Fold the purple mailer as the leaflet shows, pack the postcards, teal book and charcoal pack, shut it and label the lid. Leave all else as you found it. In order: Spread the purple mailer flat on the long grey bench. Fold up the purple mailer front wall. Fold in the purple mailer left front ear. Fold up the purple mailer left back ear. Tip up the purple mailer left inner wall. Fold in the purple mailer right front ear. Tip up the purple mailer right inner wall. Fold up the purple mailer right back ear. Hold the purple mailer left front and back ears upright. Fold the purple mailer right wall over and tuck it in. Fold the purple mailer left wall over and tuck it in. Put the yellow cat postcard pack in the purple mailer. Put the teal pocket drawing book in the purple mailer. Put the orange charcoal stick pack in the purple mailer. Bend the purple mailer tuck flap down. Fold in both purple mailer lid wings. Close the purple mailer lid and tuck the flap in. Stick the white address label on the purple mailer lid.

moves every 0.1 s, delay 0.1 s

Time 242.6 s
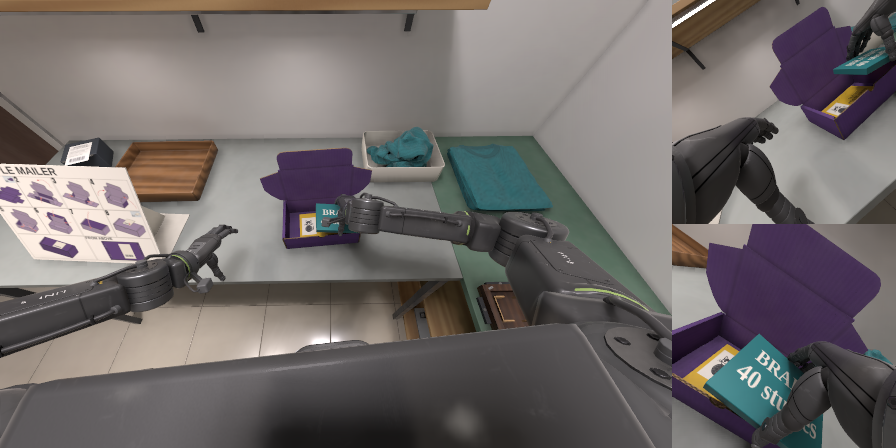C558 R499639345481598505492493599081t513490603i518591603m503590604r489589602l477585587e583593300 L430635313519596519493521402081t512522597i517399597m503398598r489397595l476402578e370561239 E494557

R474498503
R491498501501499501500
hold
hold
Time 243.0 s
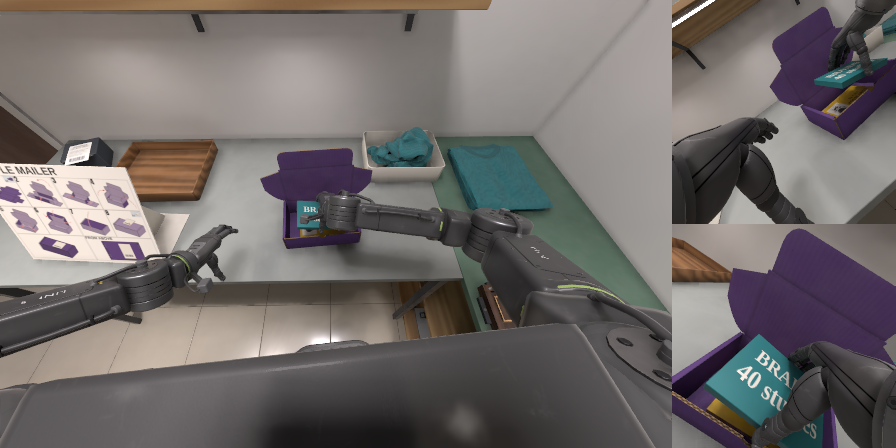C558 R487639347477597506490492599081t513490603i518591603m503590604r490589602l477585587e574594303 L430635313519596519493521402081t512522597i517399597m503398598r489397595l476402578e371561238 E494557

R501499499
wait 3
R502499500
hold
hold
Rt498521503m501496501r501494502
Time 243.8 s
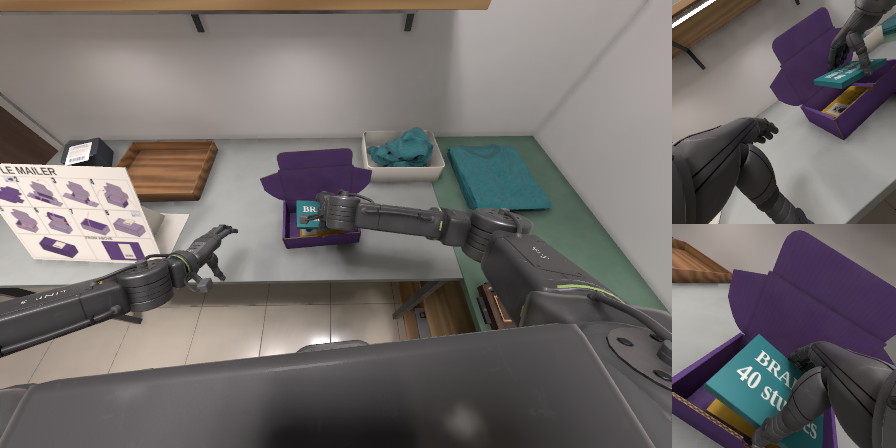C558 R487638347477597506490491599081t513490603i518591603m503590604r490590602l477585587e574594303 L430635313519596519493521402081t512522597i517399597m503398598r489397595l476402578e371561239 E494557

hold
hold
R500507506500500497500
R499515513499500494500
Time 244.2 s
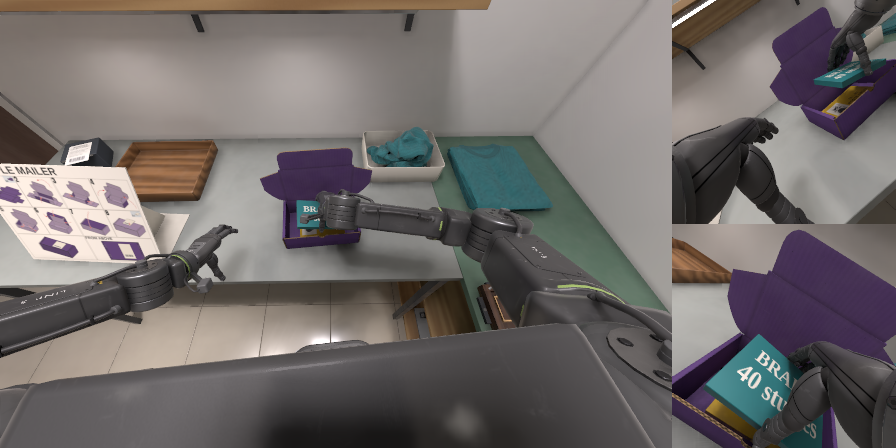C558 R487638347477597506490491599081t512490603i518591603m503590604r490590602l477585587e574594303 L430635313519596519493521402081t512522597i517399597m503398598r489397595l476402578e371561239 E494557

R497523517498500491500
R497526517497501490500
R497529513497501489500t500521503r500495501
R498531509497500489500
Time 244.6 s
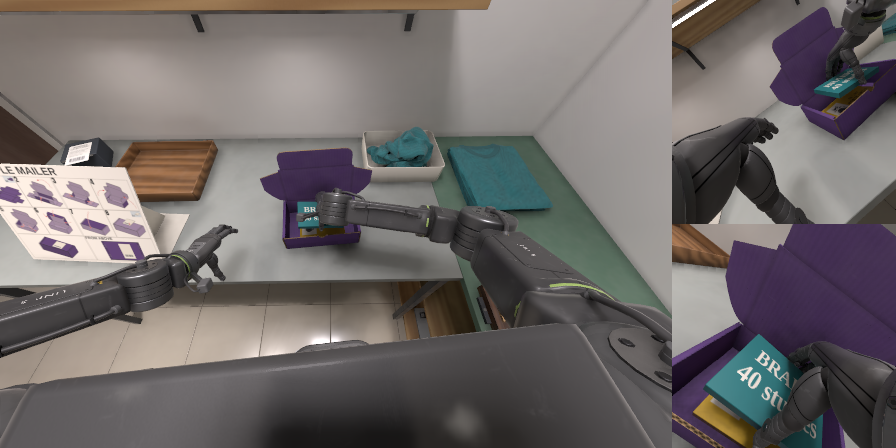C558 R486646352486599504489495599081t512490603i518591603m503590604r490590602l477585587e569595305 L430635313519596519493521402081t512522597i517399597m503398598r489397595l476402578e371561238 E494557

R499532504497500489500e475504502
R500532501498500490500e477504501
R500527500t501521503m499497500
R501520500
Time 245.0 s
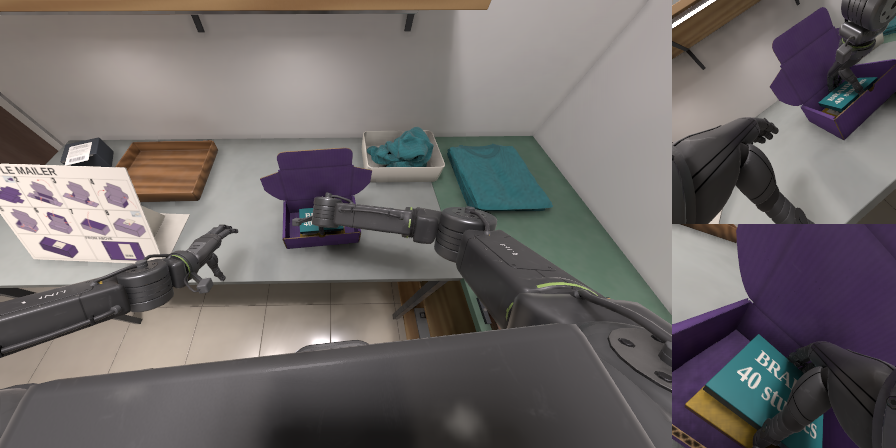C558 R486656354498600500489499599081t512490603i518591603m503590604r490590602l477585587e561596305 L430635313519596519493521402081t512522597i517399597m503398598r489397595l476402578e371561238 E494557

R501511499
R501505499500500499500
R501501499
hold
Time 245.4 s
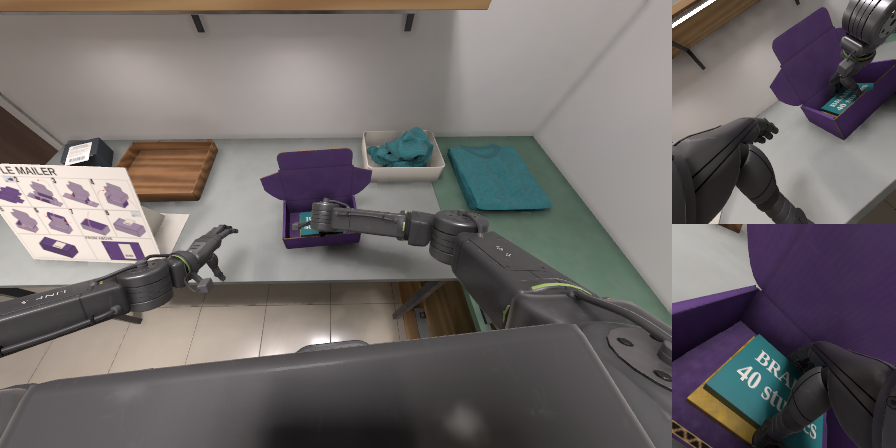C558 R486660354500600500489500599081t513490603i518591603m503590604r490589602l477585587e559597305 L430635313519596519493521402081t512522597i517399597m503398598r489397595l476402578e371561239 E494557

hold
Rt500516503i500489503r500496501
Rt500505501i500496501m500499500r500499500
Rt500499500i500501500m500501500r500501500
Rt500499500i500501499m500502499r500501499
Rt500499500i500501499m500502499r500502499l500502499
Rt500499500i500501499m500503498r500503498l500503498
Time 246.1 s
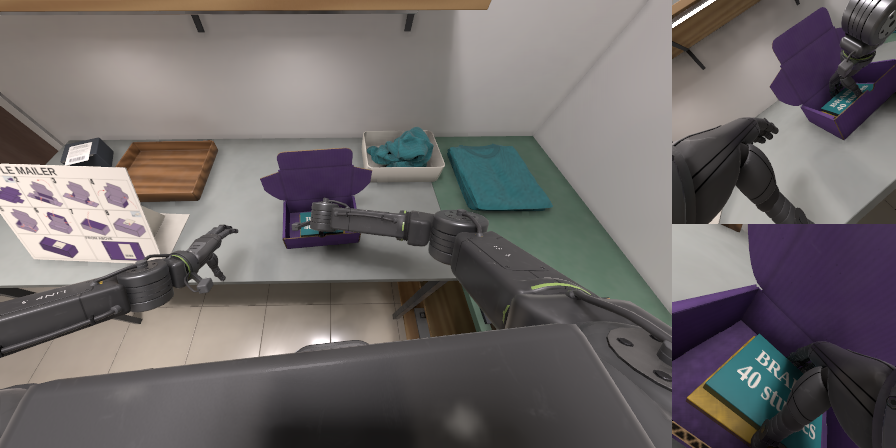C558 R486660354500600500489500599081t513488603i518593603m503591603r489590602l477585587e558597305 L430635313519596519493521402081t512522597i517399597m503398598r489397595l476402578e371561239 E494557

Rt500498499i500506496m500504497r500504498l500504497
Rt500498499i500507495m500502499r500502499
Rt500498499i500508494m500499500
Rt500499500i500504497m500497502
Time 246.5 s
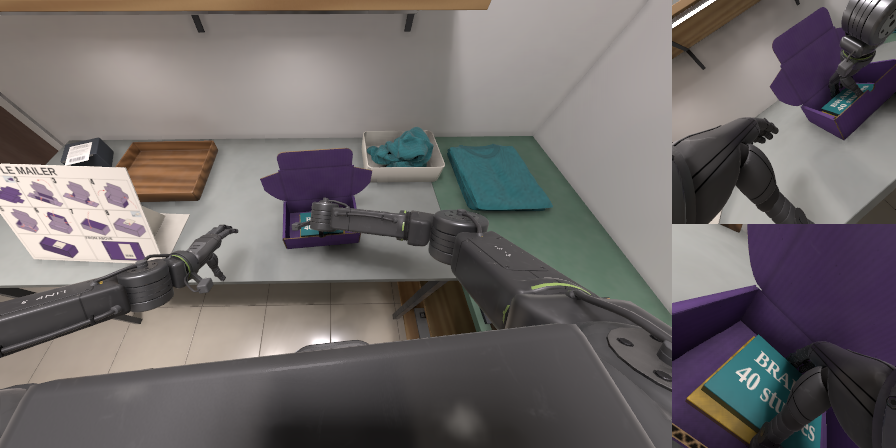C558 R486660354500600500489500599081t513485602i518594602m503595601r489594600l477587586e558597305 L430635313519596519493521402081t512522597i517399597m503398598r489397595l476402578e371561239 E494557

R501498499t500499499i500498500l499504497
R501492499t500499499i500495502m500500501l500504498
R501484499500500501500t500500499r500501500
R502473498501500505500m501502500
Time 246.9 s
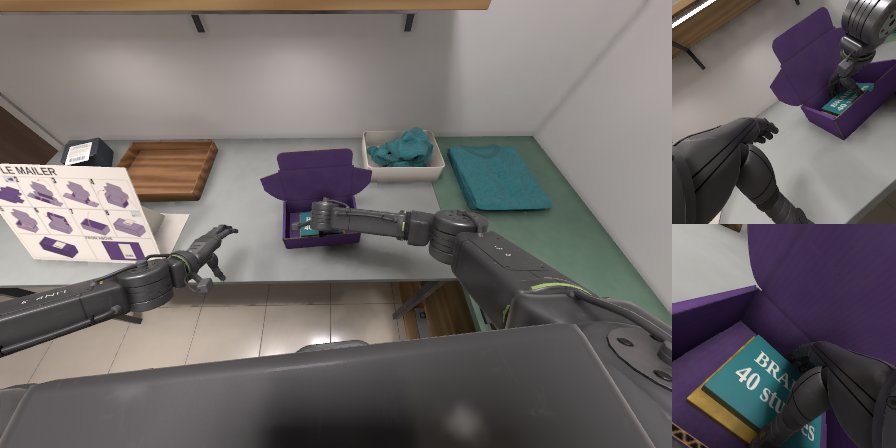C558 R486660354500600500489500599081t513484601i517596600m503592603r489594600l477588585e559597305 L430635313519596519493521402081t512522597i517399597m503398598r489397595l476402578e371561239 E494557

R503464497503500510500t500501500l499502498
R503459493504500514500
R505459490504500515500e531493498
R505462482504499514500e531494496
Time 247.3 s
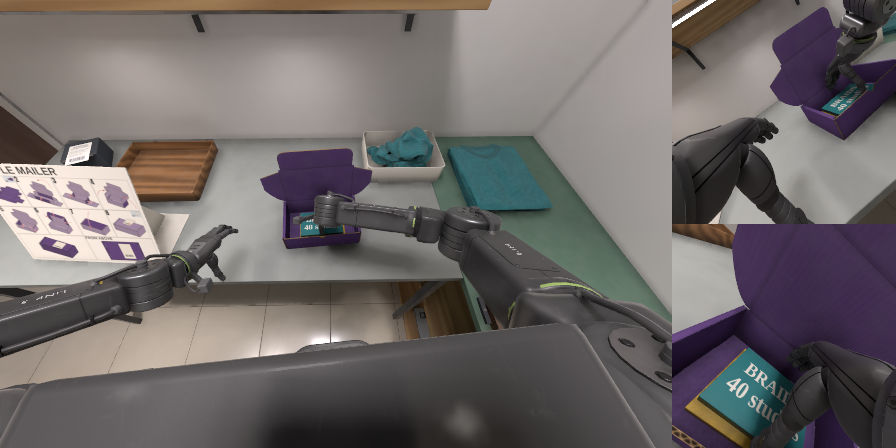C558 R486650353492600502489497599081t513485600i517593601m504594603r489595600l476591583e564595305 L430635313519596519493521402081t512522597i517399597m503398598r489397595l476402578e371561239 E494557

R505467476503499513500
R504477479
hold
R502495494500500502500
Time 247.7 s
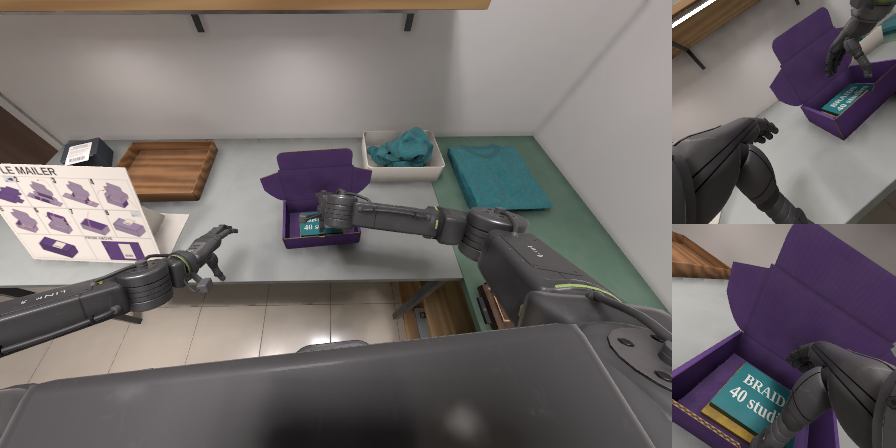C558 R487639348478597506489491599081t513485600i517593601m504594603r489595600l476592583e573594304 L430635313519596519493521402081t512522597i517399597m503398598r489397595l476402578e370561239 E494557

hold
hold
hold
R522497490502499500500 L490499483
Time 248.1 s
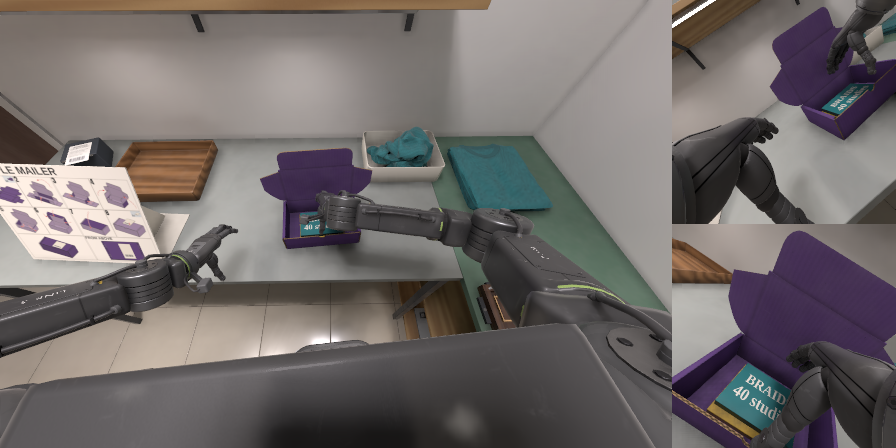C558 R487638347477597506490491599081t513485600i517593601m504594603r489595600l476592583e575594303 L430635313519596519493521402081t512522597i517399597m503398598r489397595l476402578e371561239 E494557

R542496482503497500500 L480499468
R560494475504496500500e560487475 L471499454
R567493472504496500500e565482469 L471499451
R568493471505496499500e565476465 L478500462
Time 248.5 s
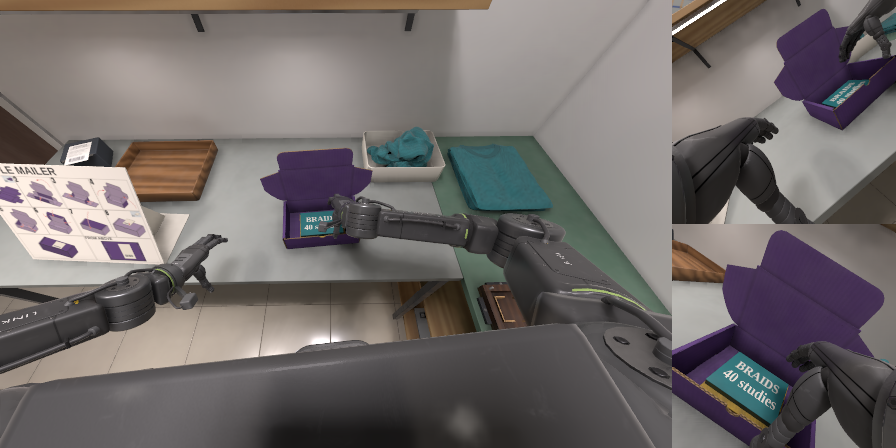C558 R499637342476597509487488598081t513485600i518593601m504594603r489595600l476592583e585593299 L424635304519596520493521403081t512522597i517399597m503398598r489397595l476402578e370557231 E494557

R568494471504496499500
R568494472504496499500 L495500491
R569494472504496499500
R569494472504496500500
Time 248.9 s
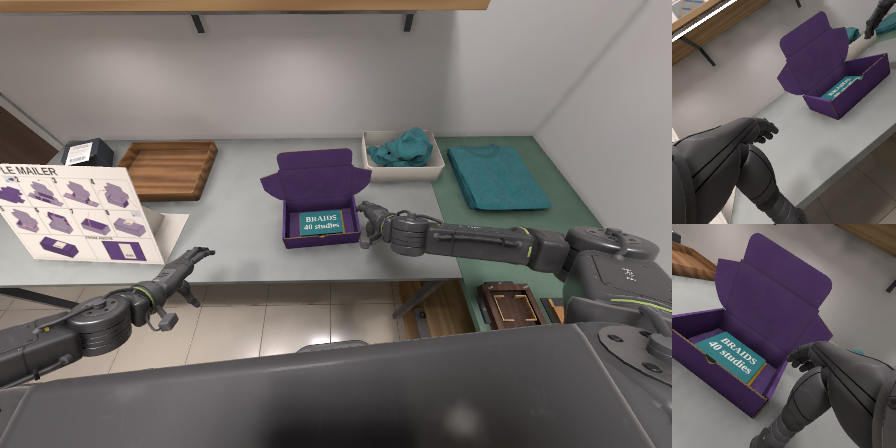C558 R520635334477596513483483597081t513485600i518593601m504594603r489595600l476592583e605585287 L419635297519596519493521402081t512522597i517399597m503398598r489397595l476402578e370551223 E494557

R569493471505496500500
R568493471505495500500
R568493471505495499500
R568493471504495499500
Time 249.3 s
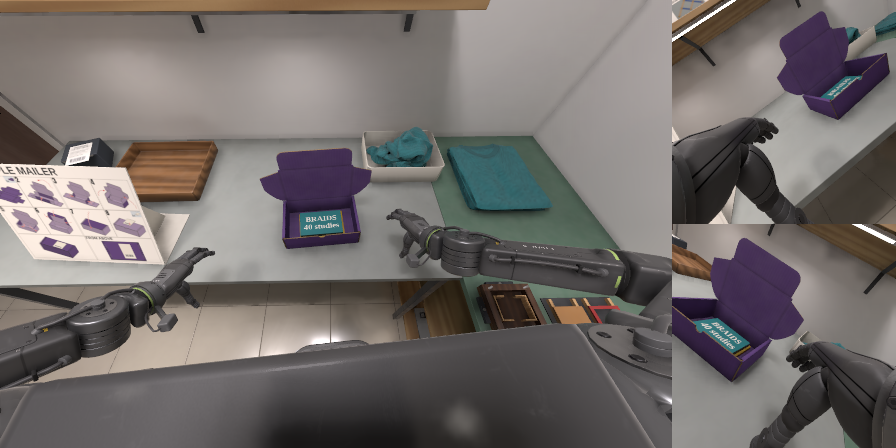C558 R542633325476596517478477595081t513485600i518593601m504594603r489595600l476592583e621571270 L419635297519596519493521402081t512522597i517399597m503398598r489397595l476402578e370551223 E494557

R565494473504496499500
R547496479502497499500
R527498486
hold
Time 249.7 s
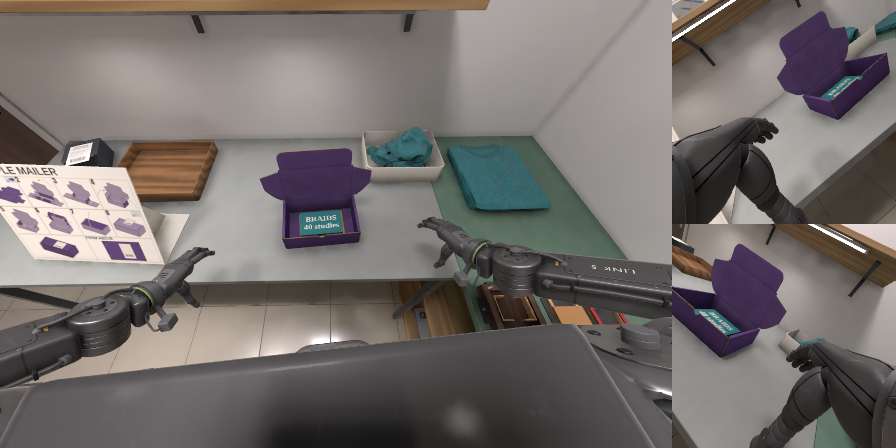C558 R560631318476595520474474593081t513485600i518593601m504594603r489595600l476592583e627553255 L419635298519596519493521402081t512522597i517399597m503398598r489397595l476402578e370551223 E494557

hold
hold
hold
hold
B501503500
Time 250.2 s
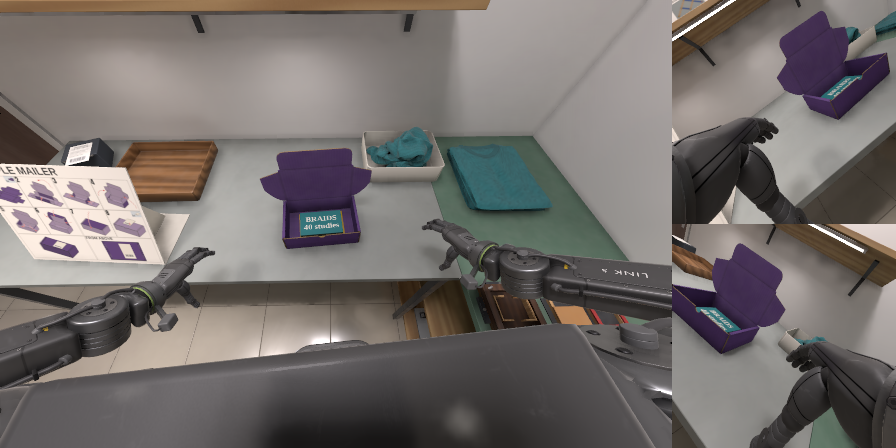C558 R562631317476595520474474593081t513485600i518593601m504594603r489595600l476592583e627551253 L419635297519596519493521402081t512522597i517399597m503398598r489397595l476402578e370551223 E494557

B502509500
B503517500
B505523500
B506529500
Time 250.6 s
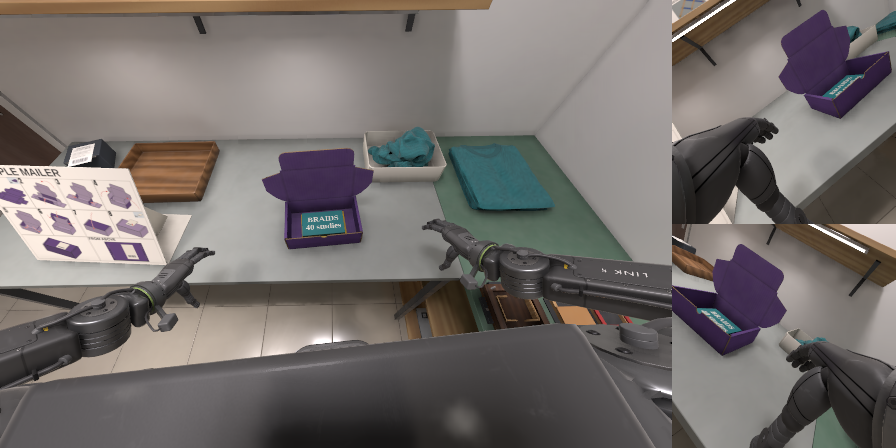C558 R561632317476595520474474593081t513485600i518593601m504594603r489595600l476592583e626551253 L418635297518596519493521402081t512522597i517399597m503398598r489397595l476402578e369551223 E494557

B507535501
B509542501
B510547501
B511551500
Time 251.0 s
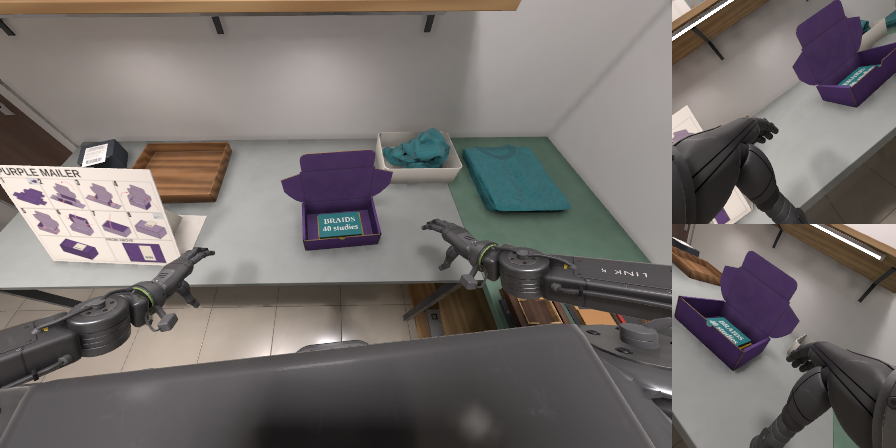C558 R561632317476595520474474593081t513485600i518593601m504594603r489595600l476592583e627551253 L419635298518596519493521402081t512522597i517399597m503398598r489397595l476402578e369551223 E494557

B512556500
B513560500
B513563501
B514566501
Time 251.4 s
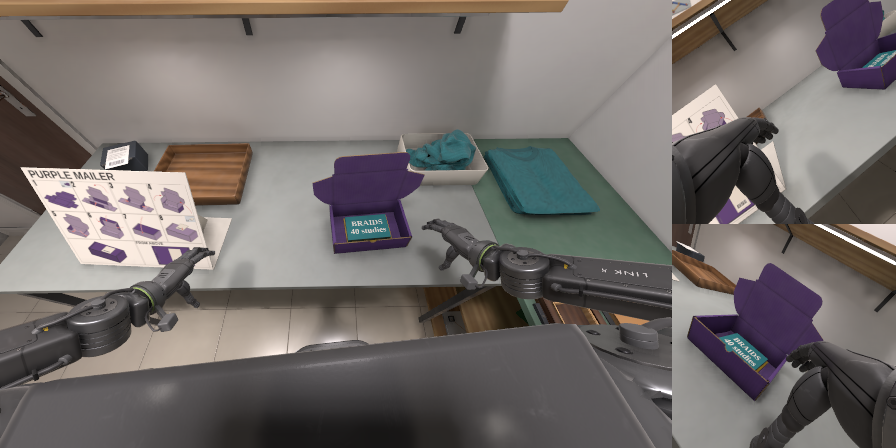C558 R562632317476595520474474593081t513485600i518593601m504594603r489595600l476592583e627551253 L419635297518596519493521402081t512522597i517399597m503398598r489397595l476402578e369551223 E494557

B515569501
B515570500
B515571500
B515571501
